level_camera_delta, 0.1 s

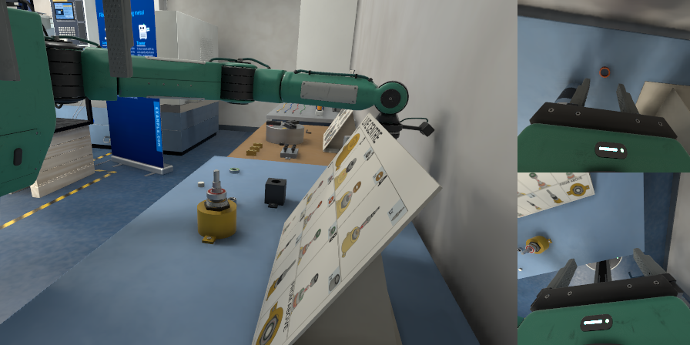R -152 4 278, 0 100 -1, -26 -1 -97, 110. L 294 265 736, -2 100 1, -25 0 -97, 52. Base. Camera 345, 1 32 95, 100 -4 0

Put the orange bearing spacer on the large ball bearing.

R499500501 L502528500500500499500 B500500500
